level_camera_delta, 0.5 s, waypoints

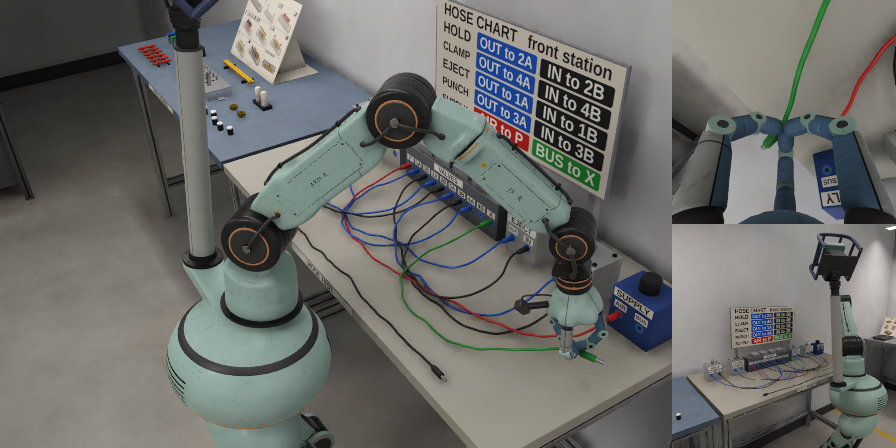R 375 933 927, 12 99 -6, 55 -1 84, 0, tips 0 -10 133, 7 4 132, -3 4 132. Base. Camera 1004, -4 56 83, 100 7 0

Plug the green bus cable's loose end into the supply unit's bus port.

R583495476500469499524t500523478i473485469m526483466
